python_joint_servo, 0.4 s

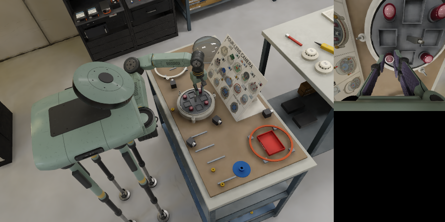R joints -86 111 74 113 64 96 58, 603 169 82, 0 0 -100, -100 -1 0, 22. Torso joints 597. Base. Camera 236 -816 1312, 9 60 -80, 93 -33 -14
arm.servo_j([-1.500, 1.943, 1.284, 1.969, 1.113, 1.673, 1.018])
arm.gripper.move(0.022)
torso.move(0.597)
base.move(0.000, 0.000, 0.000)

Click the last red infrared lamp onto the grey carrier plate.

arm.servo_j([-1.497, 1.937, 1.294, 1.972, 1.120, 1.667, 1.016])
arm.gripper.move(0.012)
